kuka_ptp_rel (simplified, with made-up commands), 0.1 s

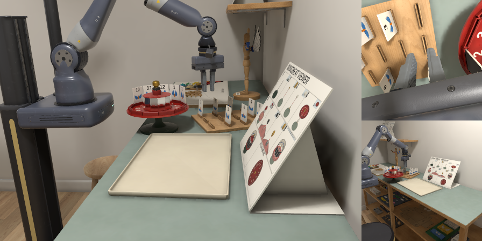R joints -2 46 74 0 61 -112, 577 22 152, -1 0 -100, -91 -40 1, 20. Torso joints 585. Base. Camera 627 -1249 398, -12 95 -28, 99 11 -5

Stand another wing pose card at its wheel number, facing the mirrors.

PTP_REL {A1 0.49, A2 3.07, A3 -4.21, A4 0.02, A5 1.25, A6 0.06}
